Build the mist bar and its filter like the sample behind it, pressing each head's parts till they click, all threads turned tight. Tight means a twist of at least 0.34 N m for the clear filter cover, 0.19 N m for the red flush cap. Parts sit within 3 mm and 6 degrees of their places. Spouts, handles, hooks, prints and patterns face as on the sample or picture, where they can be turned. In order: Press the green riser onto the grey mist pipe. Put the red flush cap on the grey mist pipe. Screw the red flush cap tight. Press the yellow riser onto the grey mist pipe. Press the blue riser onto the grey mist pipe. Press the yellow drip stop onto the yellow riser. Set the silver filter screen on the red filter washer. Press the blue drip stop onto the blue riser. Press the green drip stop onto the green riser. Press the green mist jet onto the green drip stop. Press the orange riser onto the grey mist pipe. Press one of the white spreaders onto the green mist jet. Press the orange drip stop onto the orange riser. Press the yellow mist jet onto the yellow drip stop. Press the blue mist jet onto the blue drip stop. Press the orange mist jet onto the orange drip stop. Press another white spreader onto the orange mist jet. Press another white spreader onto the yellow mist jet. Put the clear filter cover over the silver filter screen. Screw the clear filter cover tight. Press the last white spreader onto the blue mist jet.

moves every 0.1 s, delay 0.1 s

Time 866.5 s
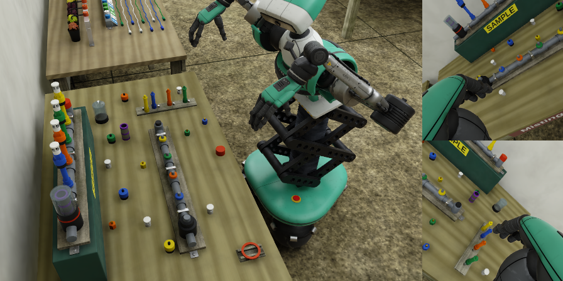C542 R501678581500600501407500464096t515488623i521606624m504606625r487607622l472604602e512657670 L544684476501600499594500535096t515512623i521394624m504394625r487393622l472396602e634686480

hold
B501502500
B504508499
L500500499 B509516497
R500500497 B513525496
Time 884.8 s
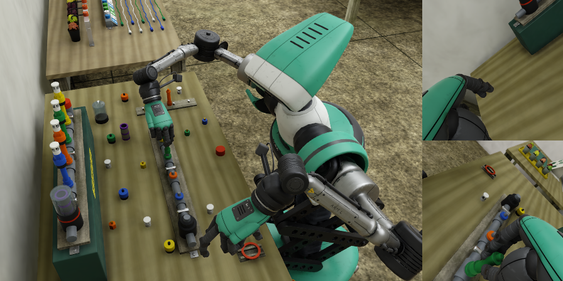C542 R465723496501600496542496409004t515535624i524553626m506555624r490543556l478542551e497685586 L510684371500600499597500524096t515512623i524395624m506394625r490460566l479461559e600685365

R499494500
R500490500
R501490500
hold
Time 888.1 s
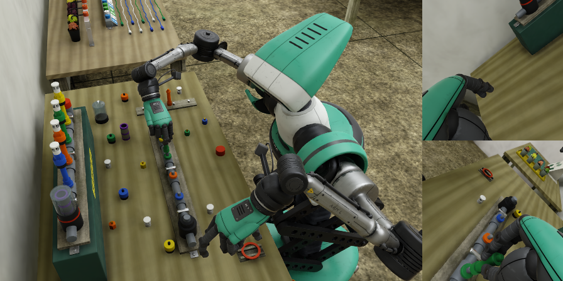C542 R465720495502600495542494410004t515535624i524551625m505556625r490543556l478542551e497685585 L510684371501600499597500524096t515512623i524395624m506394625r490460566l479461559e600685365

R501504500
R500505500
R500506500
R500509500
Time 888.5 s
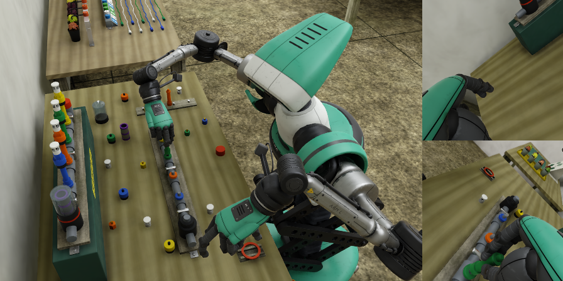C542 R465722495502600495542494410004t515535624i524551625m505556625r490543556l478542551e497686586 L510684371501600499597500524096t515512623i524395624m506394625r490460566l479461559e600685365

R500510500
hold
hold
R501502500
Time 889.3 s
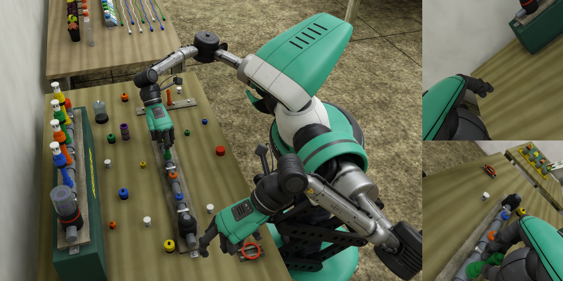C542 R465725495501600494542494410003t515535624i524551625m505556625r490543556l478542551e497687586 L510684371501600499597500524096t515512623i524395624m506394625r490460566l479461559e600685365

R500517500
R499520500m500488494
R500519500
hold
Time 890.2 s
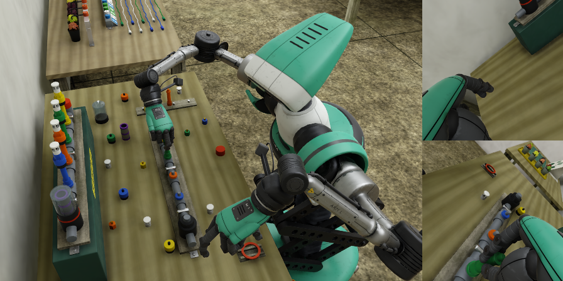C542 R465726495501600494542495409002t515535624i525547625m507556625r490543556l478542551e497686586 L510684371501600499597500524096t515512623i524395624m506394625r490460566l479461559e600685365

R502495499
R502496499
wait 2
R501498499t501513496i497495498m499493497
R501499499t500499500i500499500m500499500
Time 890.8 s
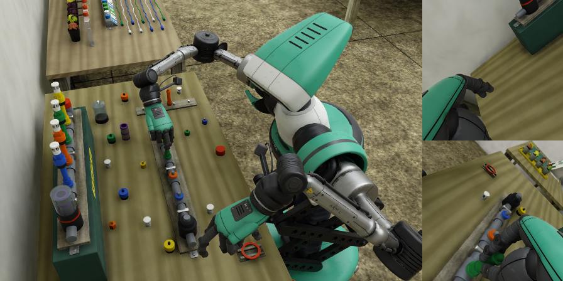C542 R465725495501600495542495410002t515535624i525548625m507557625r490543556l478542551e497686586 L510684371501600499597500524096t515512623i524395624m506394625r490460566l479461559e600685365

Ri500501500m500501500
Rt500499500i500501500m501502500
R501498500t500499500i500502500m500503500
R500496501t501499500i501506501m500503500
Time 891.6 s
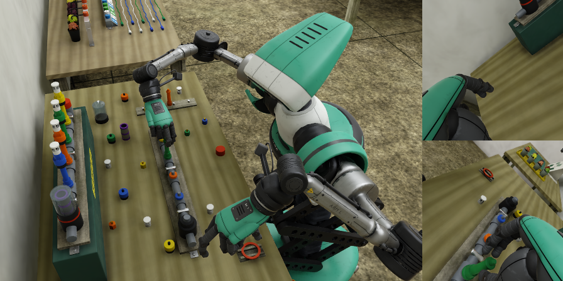C542 R465719495502600494542494410029t515523624i526566624m507568625r490541559l478541553e497685586 L510684371501600499597500524096t515512623i524395624m506394625r490460566l479461559e600685365

R522485508501492500500t500493500i498508501r500500503l500500503e506495507
R534501512501488499500i499501501r500500502l500500502e510500513
R541515516501486499500r500500502e513507518
R544522517501485500500r500500502e514511519
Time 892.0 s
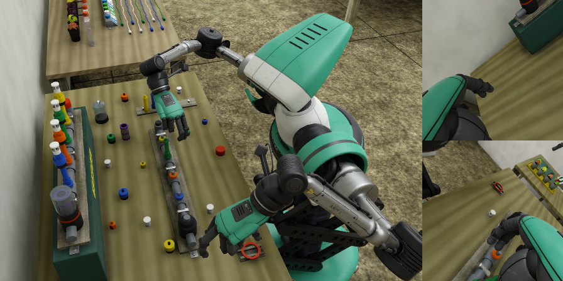C542 R476715499502600496553495415051t515513624i524580625m506579625r490541563l478540557e499684588 L510684371501600499597500524096t515512623i524395624m506394625r490460566l479461559e600685365

R545527517501485500500r500500502l501500501e515512519
R544529516501485500500l501500501e515512518
R542530515501486500500e514510515
R539531514501486499500r500499501l500499501
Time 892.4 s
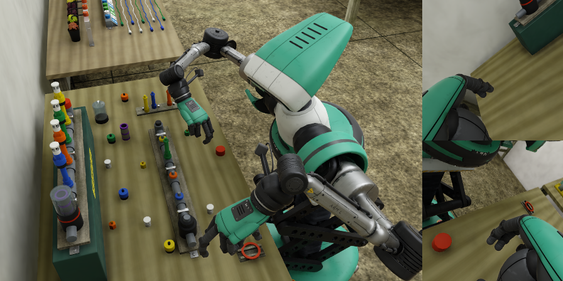C542 R494726505502600497570497429051t515513624i524580625m506579625r490541565l479540559e506688596 L510684371501600499597500524096t515512623i524395624m506394625r490460566l479461559e600685365

R533528512500488499500
R526524510500491500500
R518518507501494500500
R512513505501496500500l501500500
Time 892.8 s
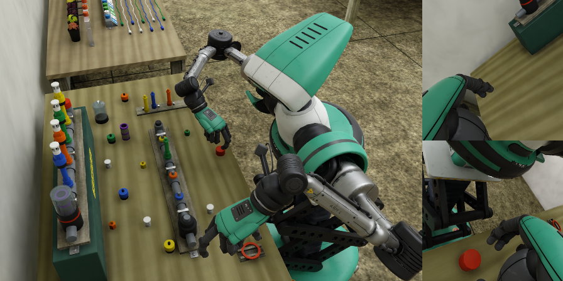C542 R507737510503600498580497440051t515513624i524580625m506579625r490540566l478539560e510692600 L510684371501600499597500524096t515512623i524395624m506394625r490460566l479461559e600685365

R506507502
R502502501
hold
hold
R501507500t500503501i500497500m500497500
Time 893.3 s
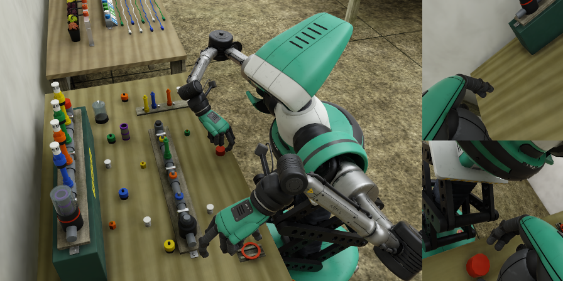C542 R510740511503600499582497442051t515513624i524580625m506579625r490540566l479539560e511693601 L510684371501600499597500524096t515512623i524395624m506394625r490460566l479461559e600685365

R501515500t500505501i500495500m500495500
R501517500t500505500i500495500m500495500
R500514500t500505500i500495500m500495500
R500508500t500505500i500494500m500495500
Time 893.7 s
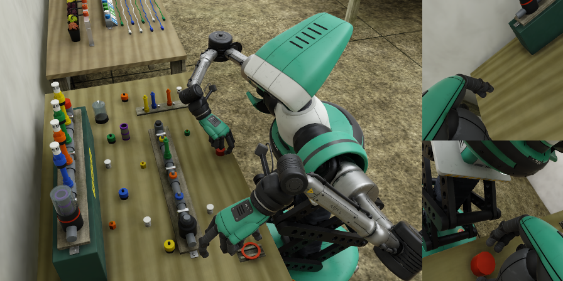C542 R510745511503600499582497442043t515517625i524576626m506575625r490540566l479539560e511695601 L510684371501600499597500524096t515512623i524395624m506394625r490460566l479461559e600685365

Ri500494500m500495500
Rt500504500i500494500m500495500
Rt500505500i500494500m500495500
Rt500505500i500494500m500495500
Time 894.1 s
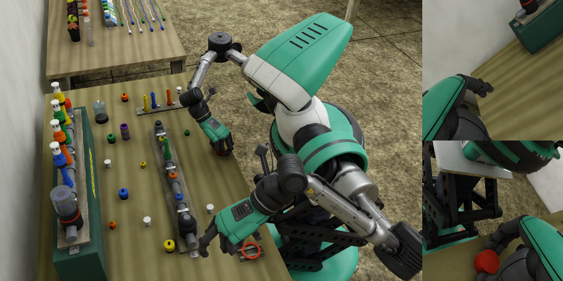C542 R510747511503600499582497442032t515522625i524569626m506569625r490540566l479539560e511695601 L510684371501600499597500524096t515512623i524395624m506394625r490460566l479461559e600685365

Rt500500499i500499500m500495500
Rt500507499i499496499m500498499
Rt501519495i498492497m500494497r500500498l500501498
Rt502528492i498487496m500490495r500500497l501500497
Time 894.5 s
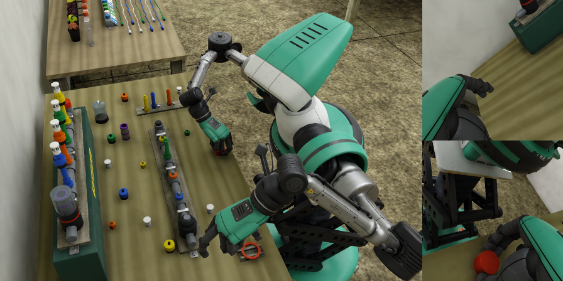C542 R510747511503600499582497442029t515522625i524567626m506566626r490540566l479539560e511695601 L510684371501600499597500524096t515512623i524395624m506394625r490460566l479461559e600685365

Rt502522494i499489497m500491497
Rm500491497r500500497l501500497
Ri498489497r500500497
R500498500l500500498
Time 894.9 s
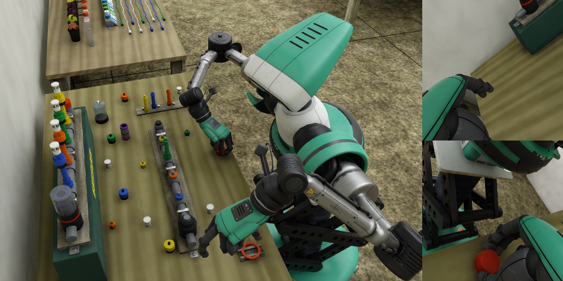C542 R510747511503600499582497442026t515525624i525566625m506566625r490540563l479539557e511695601 L510684371501600499597500524096t515512623i524395624m506394625r490460566l479461559e600685365

R498490501r500500497l500500498
R494481502500502499500
R485476507500505499500r500501497l500501498
R475474511500509500500
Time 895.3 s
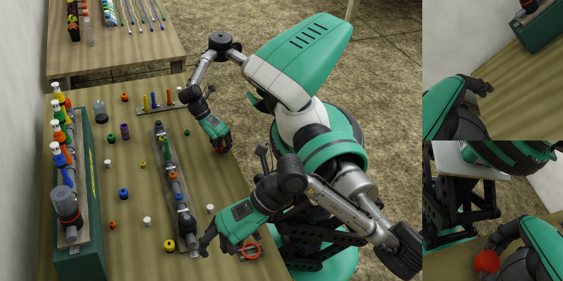C542 R508742511504600499581496441026t515525624i524566626m506566625r490540559l479539554e512694602 L510684371501600499597500524096t515512623i524395624m506394625r490460566l479461559e600685365

R465475516500513500500
R457476519500515500500t502522494i498488497m500490496r500501498l500501498
R453479521501516499500t503525492i498487496m500488495
R451481522501517499500t503528491i498485496m499487495e501495501
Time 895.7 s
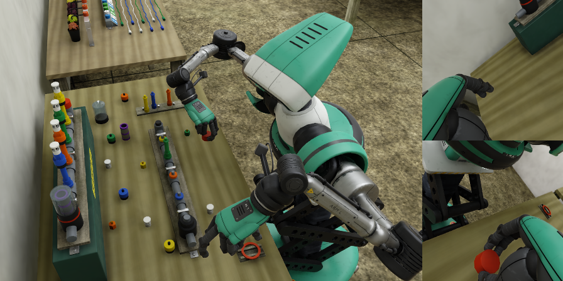C542 R495733517503600498570496429026t515525624i524566626m506566625r490541558l478540552e515694604 L510684371501600499597500524096t515512623i524395624m506394625r490460566l479461559e600685365

R451484522501518500500t503529490i498485495r500501499l500501499e500494500
R451487522501518500500r500502499l500501500
R451491522501517500500m500487495
R452494521501517500500
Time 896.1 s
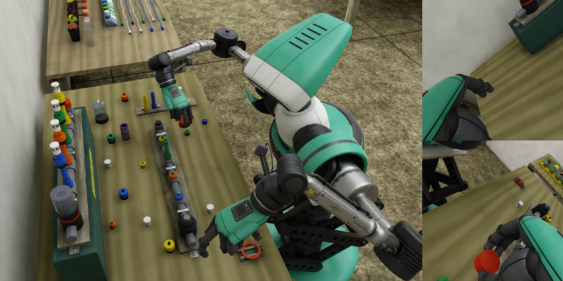C542 R475726527504600498550496413026t515525624i524566626m505566625r490542556l478542551e515692604 L510684371501600499597500524096t515512623i524395624m506394625r490460566l479461559e600685365

R458499518501515500500
R466503515500512500500
R477508510500508501500
R486510506501505501500
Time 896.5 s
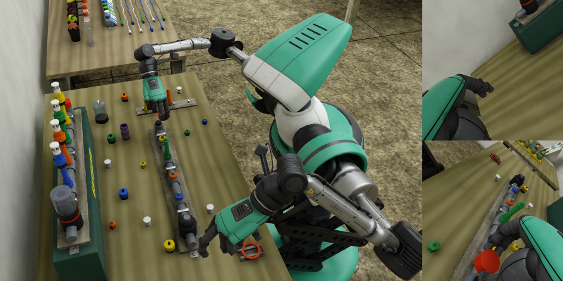C542 R456725535505600497528496404026t515525624i524566626m505566625r490543556l478542551e512692602 L510684371501600499597500524096t515512623i524395624m506394625r490460566l479461559e600685365

R494507503
hold
hold
hold
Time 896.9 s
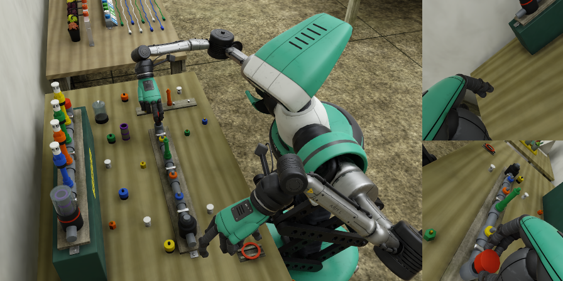C542 R453728537504600498526497403026t515525624i524566626m505566625r490543556l478542551e512692602 L510684371501600499597500524096t515512623i524395624m506394625r490460566l479461559e600685365

hold
R500504499
R499509499
R499512500
R500510500
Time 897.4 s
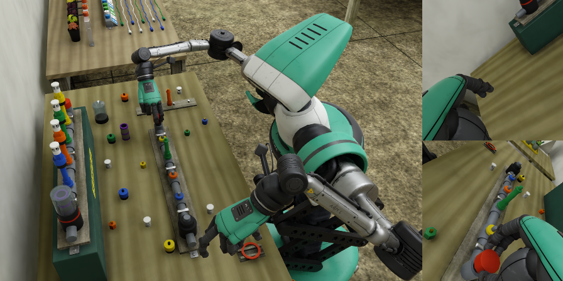C542 R453731536504600498526497403026t515525624i524566626m505566625r490543556l478542551e512693602 L510684371501600499597500524096t515512623i524395624m506394625r490460566l479461559e600685365

R501506500
hold
R500503500
hold
R500503500500504500500
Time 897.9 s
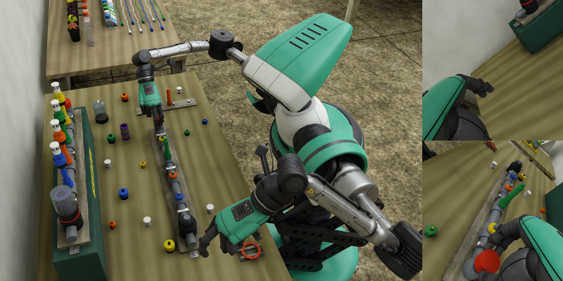C542 R453732536504600498526497403026t515525624i524566625m505566625r490543556l478542551e512693602 L510684371501600499597500524096t515512623i524395624m506394625r490460566l479461559e600685365

R500503501500522500500
R499503501500542500500
R500502501500553500500
R500502501500556500500
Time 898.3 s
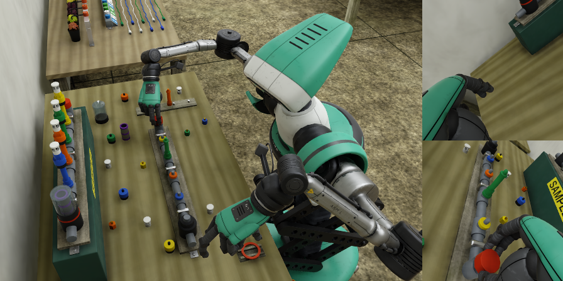C542 R453732536502600497487497401025t515525624i524566625m506565625r490543556l478542551e519695606 L510684371501600499597500524096t515512623i524395624m506394625r490460566l479461559e600685365

R499502500500555500500
R499502500499554500500
R499502500499553501500
R499502500500553501500
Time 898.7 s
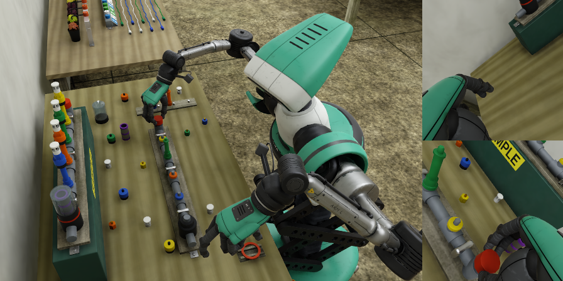C542 R453732536500600496421497439026t515525624i524566625m506565625r490543556l478542551e531697611 L510684371501600499597500524096t515512623i524395624m506394625r490460566l479461559e600685365

R499501500500554500500
R499501500500556500500e467490486
R499500500501556501500e457484479
R499499500501556501500
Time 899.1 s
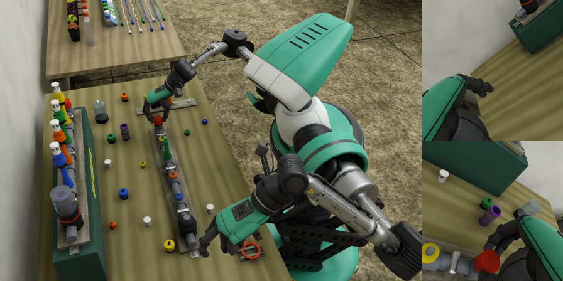C542 R453732537497600498401497511026t515525624i524566625m505565625r490543556l478542551e525696609 L510683371500600499597500524096t515512623i524395624m506394625r490460566l479461559e600685365

R499499500501556501500
R499499500501556500500e454485461
R499499499501553500500e463470460
R499498499501550500500e476456461 Le499502499
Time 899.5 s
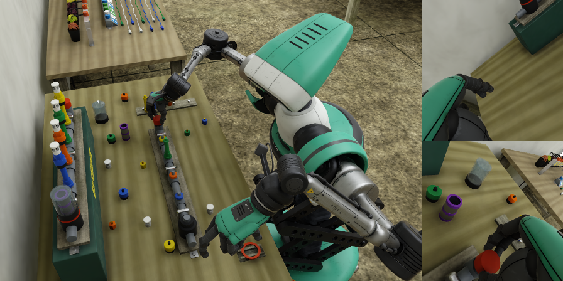C542 R453732537497600501438497578026t515525624i524566625m505565625r490543556l478542551e506689596 L510684371501600499597500524096t515512623i524395624m506394625r490460566l479461559e600685365

R500497500501550501500e484452461
R500497500501552501500e488458460
R499496500501545500500e492470467
R500496500500525500500e496485482
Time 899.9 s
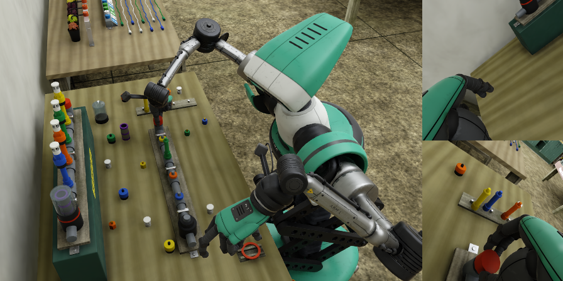C542 R453732537498600505505496600026t514525624i524566625m505566625r490543556l478542551e498672580 L510684371501600499597500524096t515512623i524395624m506394625r490460566l479461559e600686365

R500496500
Rt506529490i497485495
hold
Rt503516496i498491498m500492497
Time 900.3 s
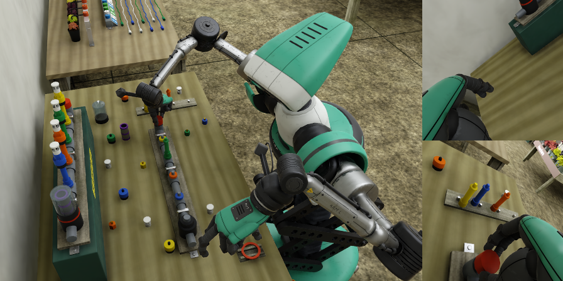C542 R453732537499600504518496598026t514525624i524566625m505566625r490543556l478542551e496669576 L510684371501600499597500524096t515512623i524395624m506394625r490460566l479461559e600686365

Rt499502500i500499500m500499500
R500497500500499501500t499499500i501500500m500501500
R500498500t499499500i501501500m500502500
R500499500500489500500t500499499i500502499m500502499
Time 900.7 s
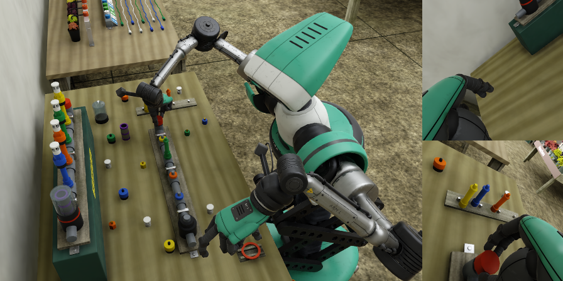C542 R453731537498600505517496598029t514523625i525567626m505568626r490543556l478542551e497669576 L510684371501600499597500524096t515512623i524395624m506394625r490460566l479461559e600686365

R500500500500470499500t500498499i500503499m500502499
R500500501500455500500t500494500i500507500m500508500r500499502l500499501
R500500501500449500500t501495500i500507500m501508499r500498506l501498505e522506533
R500501501500448500500t501497500i499505500m501505500r500499505l500499503
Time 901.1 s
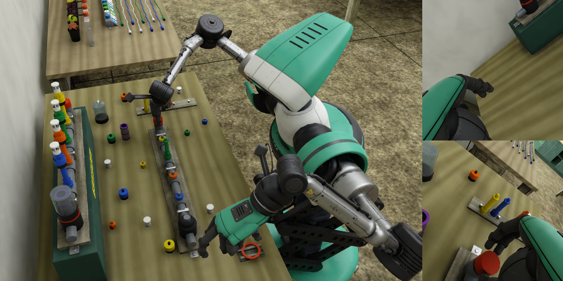C542 R453731537497600503471496596038t514520624i525572625m505573625r490542557l478541551e500669582 L510684371501600500597500524096t515512623i524395624m506394625r490460566l479461559e600686365

R500501500500448500500r500499503l501498505e527532543
R500500500500449500500r500498504l501499504
R500501502500449500500m500499500l501499504e535546540
R501500502500448500500l500500502
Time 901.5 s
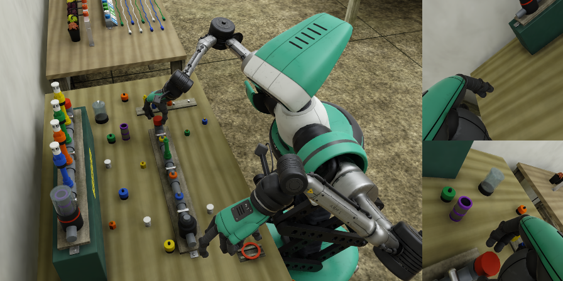C542 R453732536497600500409497542043t515518624i524575625m506576625r490540563l479539558e515684603 L510684371501600499597500524096t515512623i524395624m506394625r490460566l479461559e600686365

R500500502500448500500r500500502l500500502
R500500501500449500500l500500501
R500500501499449500500
R500500500499448500500r500501501
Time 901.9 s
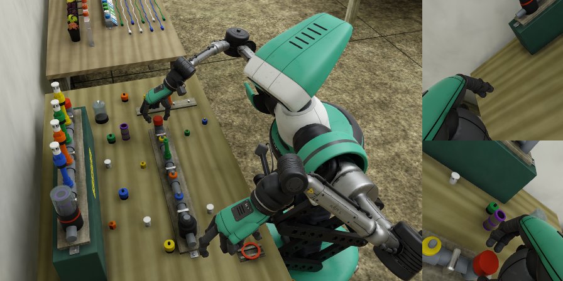C542 R453732536498600498405497470042t515518624i524575625m506575625r491540565l479539559e530697611 L510684371501600499597500524096t515512623i524395624m506394625r490460566l479461559e600686365

R499500500499448499500
R499500500499448499500
R500500499498448499500
R500499499498448499500e474483488
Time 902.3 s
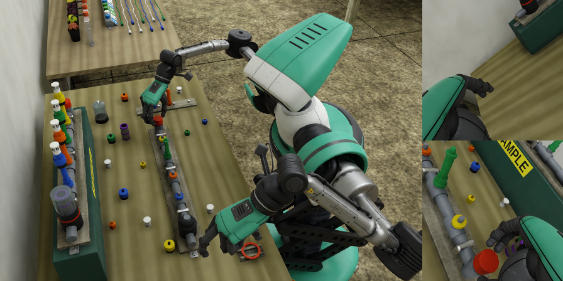C542 R453732536500600497443498418042t515518624i524575625m506575625r491540566l479539559e530697611 L510684371501600499597500524096t515512623i524395624m506394625r490460566l479461559e600686365

R500499499499448499500
R500499499500448500500e464476477 Le499500500
R501501499500448500500
R500499499500448500500
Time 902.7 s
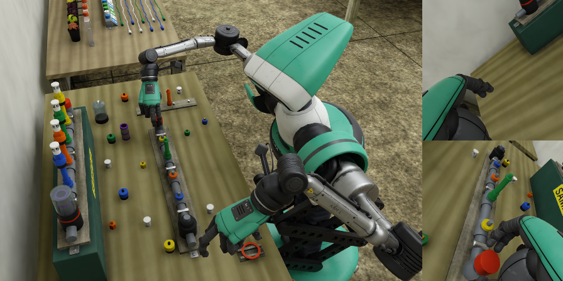C542 R453732536504600497514497401042t515518624i524575625m506575625r491540566l479539559e517690605 L510684371501600499597500524096t515512623i524395624m506394625r490460566l479461559e600686365

R501500499500448500500e462485464
R501500499500448500500
R501500500500448500500e469489463
R501500500500448499500
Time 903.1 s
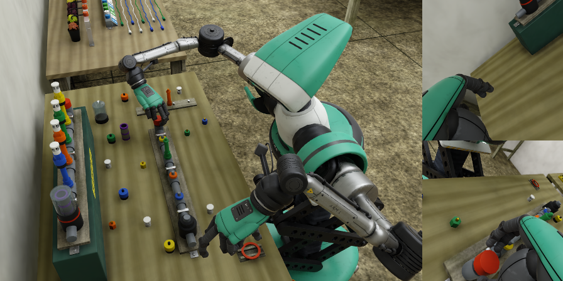C542 R453732536505600500583496445042t515518624i524575625m506575625r491540566l479539559e499682588 L510684371501600499597500524096t515512623i524395624m506394625r490460566l479461559e600686365

R501500500501448500500e478491466
R500501500501457500500e487487473
R500500500501477500500
R501499501501493500500
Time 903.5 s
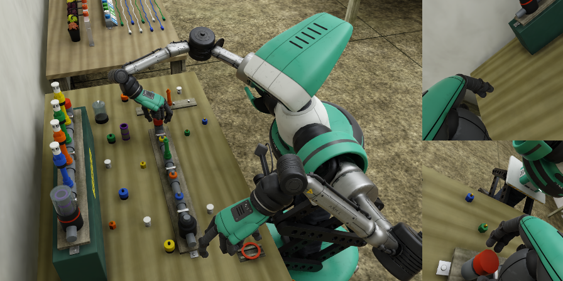C542 R453732536505600502600495497042t515518624i524575625m506575625r491540566l479539559e494679578 L510684371501600499597500524096t515512623i524395624m506394625r490460566l479461559e599686365

R500501501
hold
hold
hold
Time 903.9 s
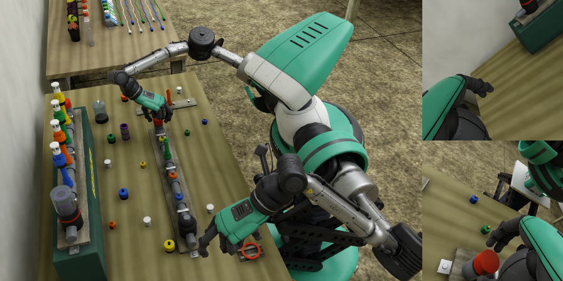C542 R453732536505600503600495499042t515518624i524575625m506575625r491540566l479539559e493678577 L510684371501600499597500524096t515512623i524395624m506394625r490460566l479461559e599686365

Rt500502500i500499500m500498500
R501500500t500504500i500496500m500495500
R501500500500501500500
R500500500500502500500t500504500i500496500m500495500
R500500500t500503500i500496500m500495500
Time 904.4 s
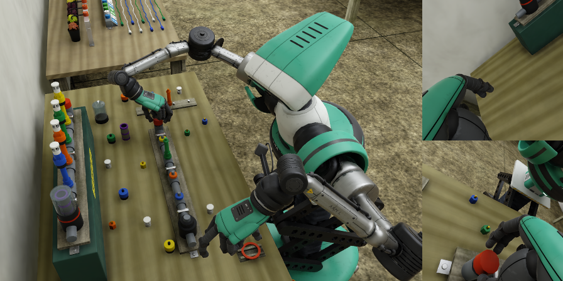C542 R454732536505600503600495498035t515521624i524572625m506571625r491540566l479539559e493678577 L510684371501600499597500524096t515512623i524395624m506394625r490460566l479461559e599686365

R500501500500504500500t500503500i500496500m500495500
R500501501500521501500t500498500i500496500m500495500e506500511 Le500501500
R500501501500540501500i500496500m500495500
R500500501500550500500t501504500i500499500m500498499e521504531
